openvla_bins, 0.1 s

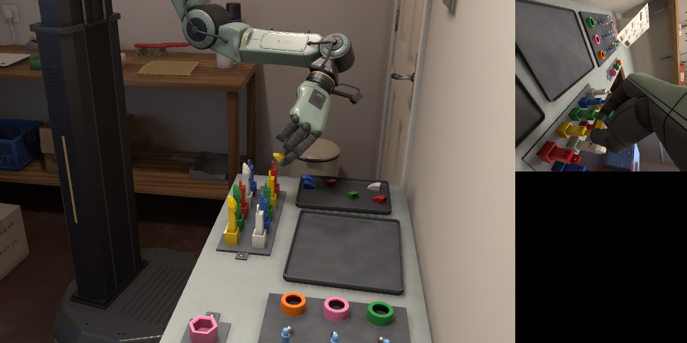R 63 -34 1216, -55 74 38, -5 42 -90, 6, tips 19 39 148, 21 74 150, 8 54 76, -13 51 68. Base. Camera 617, 1 -91 -42

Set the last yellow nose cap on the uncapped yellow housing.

122 131 129 128 130 136 0 128 128 128 128 128 128 128 128 128 128 128 128 128 128 128
